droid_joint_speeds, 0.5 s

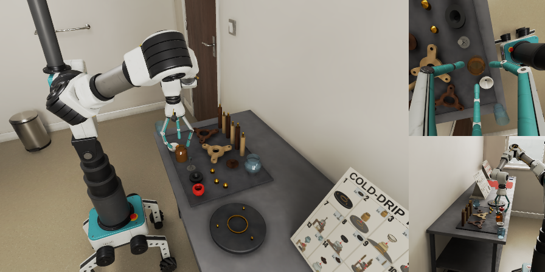R joints -51 143 47 124 -78 59 119, 386 -114 864, 0 -1 -100, -71 71 0, 70, tips 0 -42 200, 36 21 199, -36 21 199. Torso joints 287. Base. Camera 230 -982 1497, 25 78 -57, 94 -34 -5

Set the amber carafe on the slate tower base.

[-0.12, 0.06, -0.07, -0.03, -0.14, -0.11, 0.07, 0.59, 0.000, 0.000, 0.000, 0.000, 0.000, 0.000, 0.000, 0.000, 0.000, 0.000, 0.000, 0.000, 0.000]
